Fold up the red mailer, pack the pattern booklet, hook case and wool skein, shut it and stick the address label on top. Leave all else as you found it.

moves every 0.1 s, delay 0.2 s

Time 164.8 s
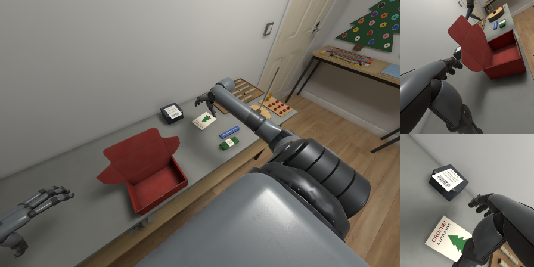C552 R509637403500600499431501572096t517476616i530618616m506619618r481619614e576598310 L384624258509598519458521412096t517537607i532370606m506369607r480370604e420608164 E463552

R500543508
R500537501
R500527499
R500513499
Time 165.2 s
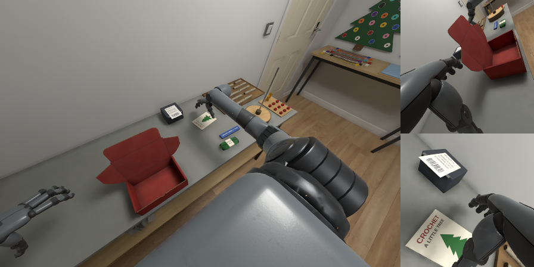C552 R509652411500600499431501573096t517476616i530618616m506619618r481619614e566598315 L384624258509598519458521412096t517537607i532370606m506369607r480370604e420608164 E463552

R500504499
hold
hold
hold
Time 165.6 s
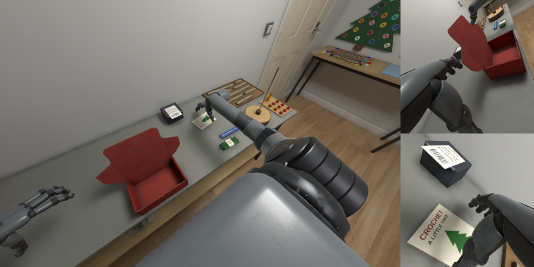C552 R509658411500600500432500573096t517476616i530618616m506619618r481619614e564600315 L384624258509598519458521412096t517537607i532370606m506369607r480370604e420608164 E463552

hold
R500504500
R500510500
R500517500
R500522501
R500522501
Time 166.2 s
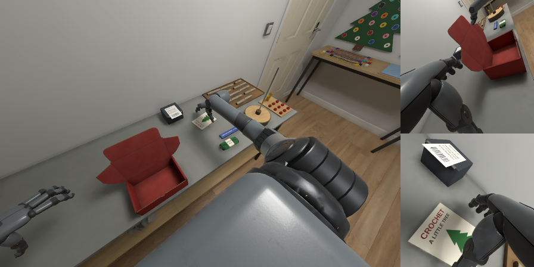C552 R509660411500600500432500573096t517476616i530618616m506619618r481619614e563601315 L384624258509598519458521412096t517537607i532370606m506369607r480370604e420608164 E463552

R500517501
R500510500501501500500t500501500m500499500r500497502
R501504500t500504502i500498501m500498501
R501501499t500502500m500497501
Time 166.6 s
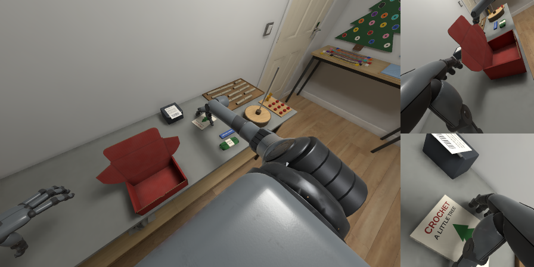C552 R509669411500600499432500573096t517476616i530618616m506619618r481619614e560602315 L384624258509598519458521412096t517537607i532370606m506369607r480370604e420608164 E463552

R500501500t500502501m500499501
R500502500t500505502i500497501m500499500
Rt500510503i500495502m500497501
Rt500507503i500497502m500498501r500496502
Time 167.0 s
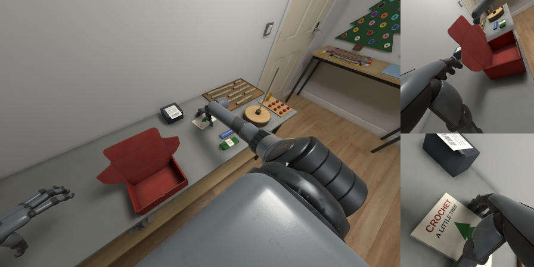C551 R509670411500600500432500573096t517479617i530616617m506617618r481616616e559602314 L384624258509598519458521412096t517537607i532370606m506369607r480370604e420608164 E463552

Rt500508503i500496502m500496502
R500501500t500507502r500496502
Rt500507502i500497502m500496502r500497502
R500501500i500498501
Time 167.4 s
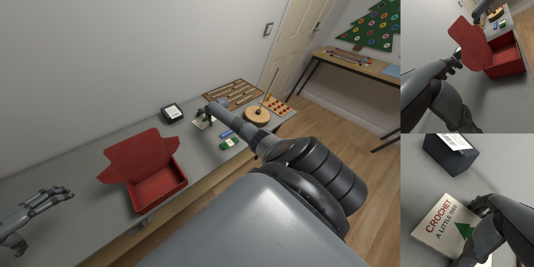C551 R509670412500600501432499573096t517484620i530612619m506617619r481613617e559602315 L384624258509598519458521412096t517537607i532370606m506369607r480370604e420608165 E463552

Rt500505502
Rt500505502i500498501m500496502r500498501
hold
Rt500506501i500498501r500498501
